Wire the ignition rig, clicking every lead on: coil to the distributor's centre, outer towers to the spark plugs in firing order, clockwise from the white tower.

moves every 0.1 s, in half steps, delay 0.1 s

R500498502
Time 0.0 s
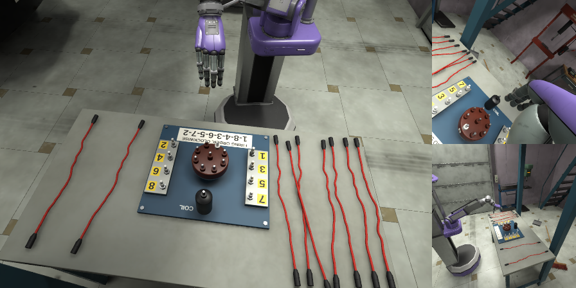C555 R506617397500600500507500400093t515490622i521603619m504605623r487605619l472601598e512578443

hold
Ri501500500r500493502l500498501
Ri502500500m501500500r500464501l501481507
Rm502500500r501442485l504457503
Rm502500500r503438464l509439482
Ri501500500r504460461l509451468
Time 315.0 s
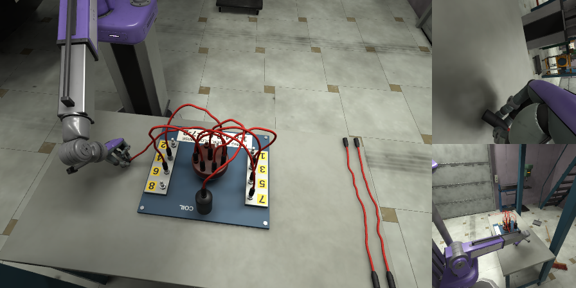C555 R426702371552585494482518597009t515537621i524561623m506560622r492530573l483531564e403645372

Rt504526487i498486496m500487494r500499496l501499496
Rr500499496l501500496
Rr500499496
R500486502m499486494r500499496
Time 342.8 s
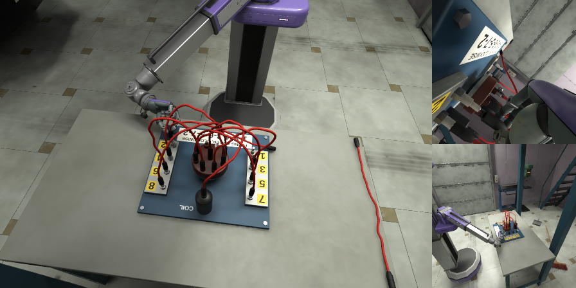C555 R466680391524503403597500524008t512535623i524559622m504558623r492529564l483531556e444665449

R512504495
R504504499
R500504502
R500504502
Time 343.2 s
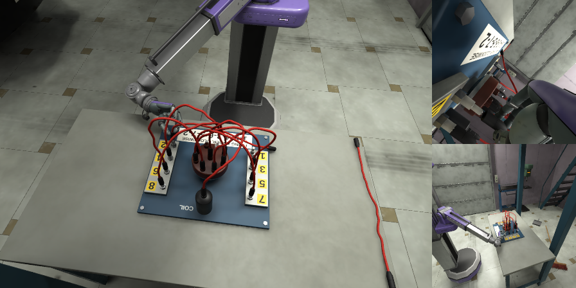C555 R468681390524503403597500524008t512535623i524559622m504558623r492529564l483531556e446666448

R501508502
R501510502
hold
hold
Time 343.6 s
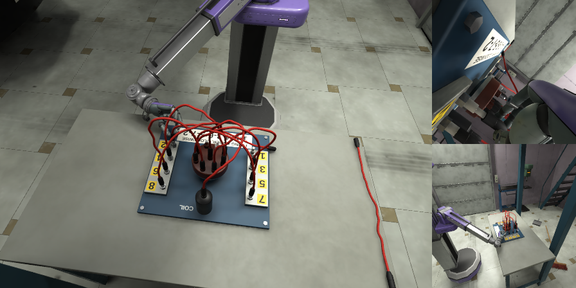C555 R468683390524503403597500524008t512535623i524559622m504558623r492529564l483531556e446668448

hold
hold
R500504502t508539478i496482494m501480490l501500501
R497512503t510546470i495478491m500476486
R495518505t510546469
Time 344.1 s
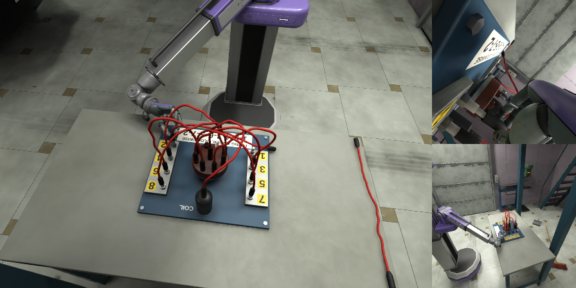C555 R468683390524503403597500524008t512535623i524558622m505558624r492529564l483531556e446669448

R493524502502500499500t512550463i495474488m499472482
R492528500t514554457i493471486m497469480
R493530496t515556451i493468484m497467477
R490530498503492503500i494467483
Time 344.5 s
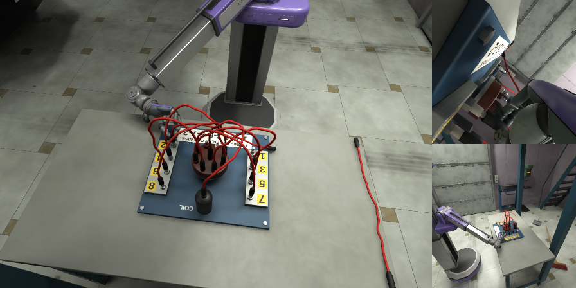C555 R468685390524502403597499524007t511536622i523559622m506558624r492529564l483531556e445671448

R486534499503484503500
R490534500504496501500
R496528499502514500500
R502520500503524503500m497464475
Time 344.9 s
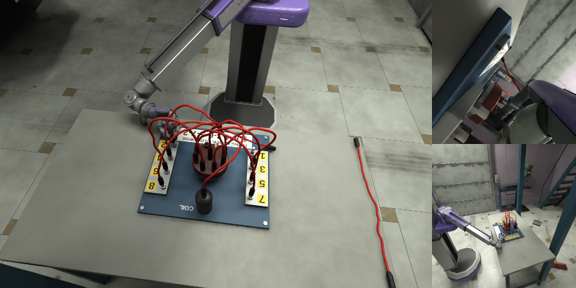C555 R467688390530502404596499530007t506537622i523559622m506559624r492529564l483531556e442674445

R500518498503522503500
R496518499503506503500
R490518498501490502500
R490518498501488502500
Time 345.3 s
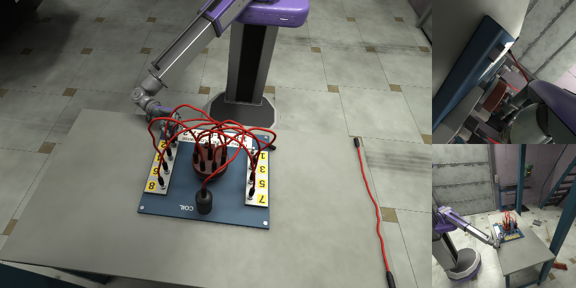C555 R467688390520502402598499520007t504537621i523559622m506560625r492529564l483531556e445674449

hold
hold
R496508499t517547469i495474489m498471483
R498500500t505519493i499491497m500489495
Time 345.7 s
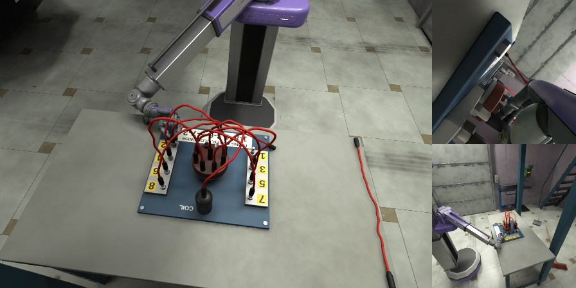C555 R467688390524502403597499524007t504537621i524559622m506560625r492529564l483531556e444674448

R500492502t499500500i499500500m500501500r500500499l500500499
R501482504t499499500i499500500r500499500l500499500
R498470516t499499499i499500500m499500499r499500500l500500501
R496460532t500499499m499501499r500501500l500500501
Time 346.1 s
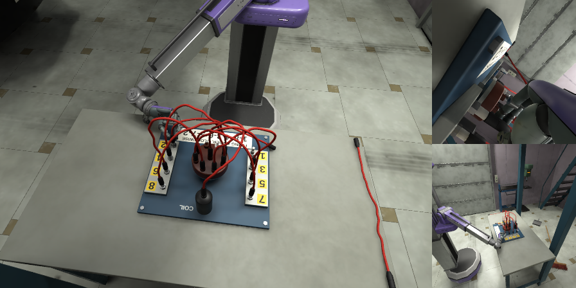C555 R467686391524503403597499524011t505536622i524562623m506561625r493528564l483531556e445670450

R502452550502504499500t500496500i500502500m500503500r500501500
R516446560506510493500t504493500i500506500m500505499r500500503l500500502
R547448551508516485500t507492501i500510500m500506499r499501506l500499506
R573452530511522480500t508493501i500510501m500506499l500501510
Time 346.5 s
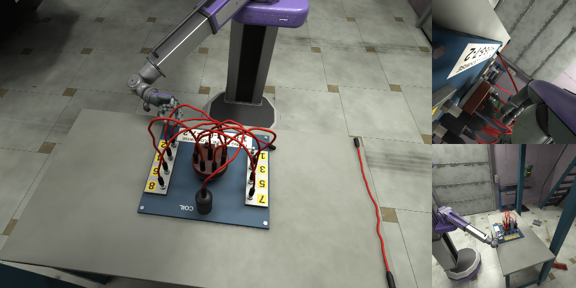C555 R468677400520505402598497520016t505533621i524563623m506564624r492529565l483531557e448662459

R590452520514526479500i500506500m500503499l500500506
R591452516514528477500t504499500i500501500r500501503l500500506
R595454509515530473500t502500500r500501503l500500505
R602454496515532471500i500498500r500501503
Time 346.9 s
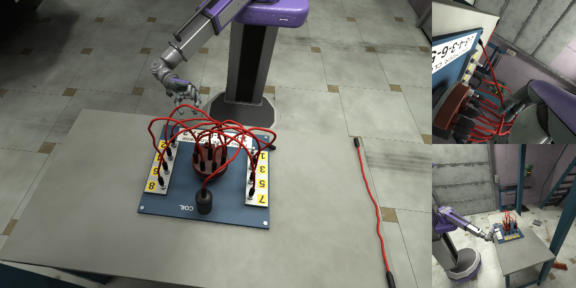C555 R486666405501515401598478498029t514526622i524572623m506569623r492530573l482531566e478651473

R606460479518534467500i500497500r499501503
R604468464519536466500r499501503l500501502
R596484452521538466500r500500502
R588500444521538464500l501501502
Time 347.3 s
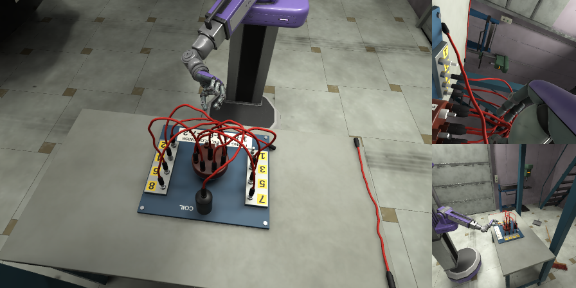C555 R505660401483528406588461473027t514526622i524569623m506569623r491531576l482531569e500644475

R578516443521540464500r500500501
R571528446523540465500
R568534457525540465500l500501501
R564536473527538467500
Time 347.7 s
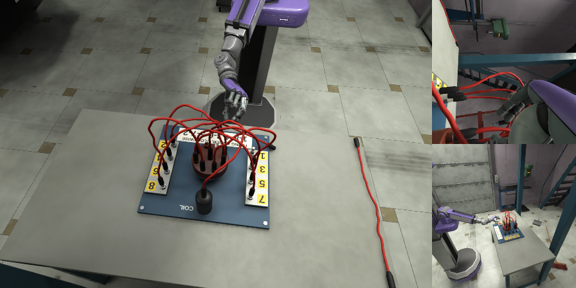C555 R522663390468550420563448442027t514526622i524568623m506569623r491532578l482532570e525641468

R561536486528534470500
R559534496530530472500
R551528502527528474500
R546524505525530473500
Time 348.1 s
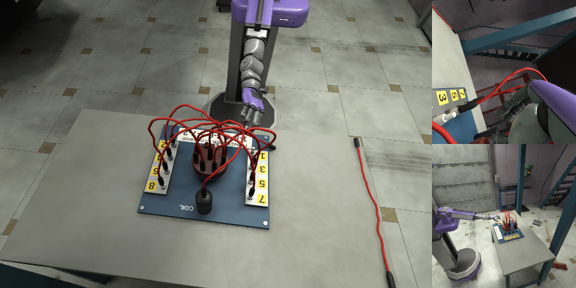C555 R535672387464573442533452419027t514526622i524568623m506569623r491532579l482532571e543638462

R543524509528532472500
R545528511532532471500
R548534514537532468500
R548540514537530468500
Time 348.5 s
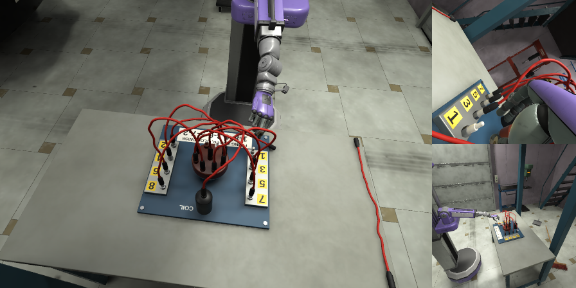C555 R545678390470590467504467406027t514526622i524568623m506569623r491532579l482532571e555634457

R542540513534524469500
R533536508531520473500
R523528506524516479500
R516522504518514486500
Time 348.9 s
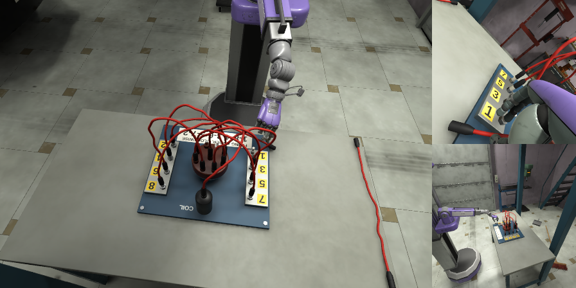C555 R554687394488599495481493402027t514526622i524568623m506569623r491532579l482532571e561633448

R507512504510508492500
hold
hold
hold
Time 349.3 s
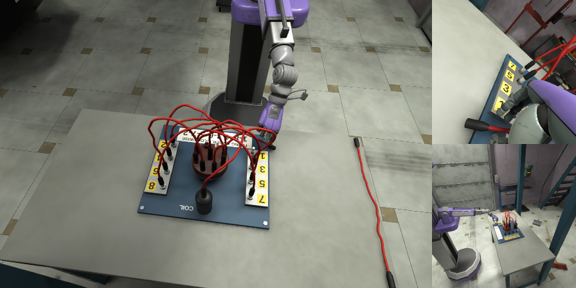C555 R557691394494600505474503403027t514526622i524568623m506569623r491532579l482532571e562633444

hold
hold
R496498501
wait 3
R503504503496492509500
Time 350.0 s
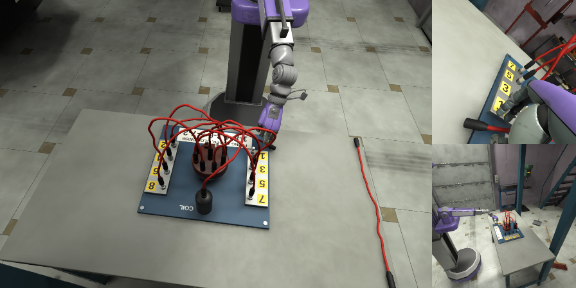C555 R557690394494600504475503403027t514526622i524568623m506569623r491532579l482532571e561633444

R510508502493484519500
R514510503492482523500
R514510503490482522500
R514510503490482524500
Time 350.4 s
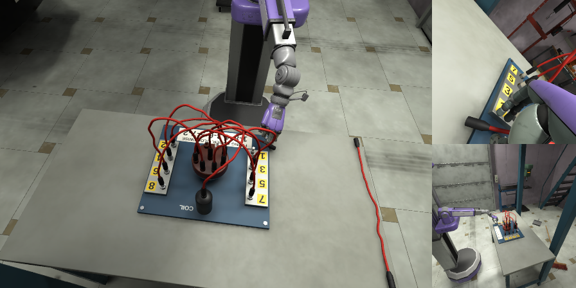C555 R558692394483599500483497401027t514526622i524568623m506569623r491532579l482532571e565636447

R513510505492482525500
R512510503492482523500
R510512502491482520500
R504524501495488513500
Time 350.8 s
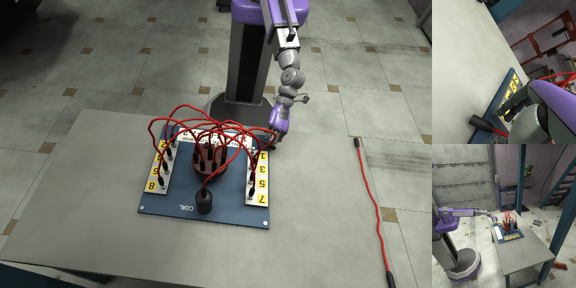C555 R560694395467594490498489401027t514526622i524568623m506569623r491532579l482532571e570641451

R496534499
R491532496
R492520498
R494510500
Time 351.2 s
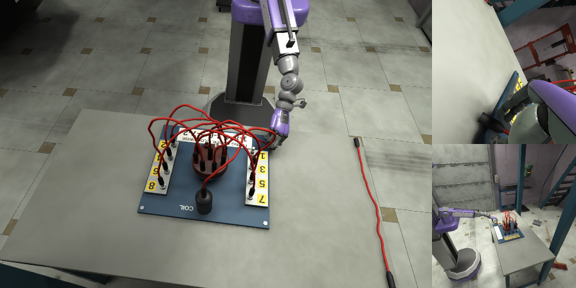C555 R560701394462591486504486401027t514526622i524568623m506569623r491532579l482532571e571648451

hold
Rt501500500
hold
Rt501502500i500499500m500499500
Rt500505500i500495500m500496500
hold
